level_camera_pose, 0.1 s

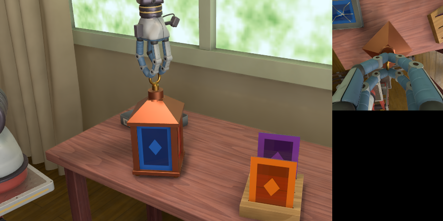R -47 358 1085, 0 100 0, 65 -1 -76, 0, tips 20 -4 144, 18 5 146, -18 5 146, -18 -6 145. Base. Camera 658, -2 40 92, 100 4 0
R488589521500600500565499424000t500500500i500500500m500500500r500500500 B500500500

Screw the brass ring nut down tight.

R488590522500600500533500406000t498527481i500459465m500458465r500541467
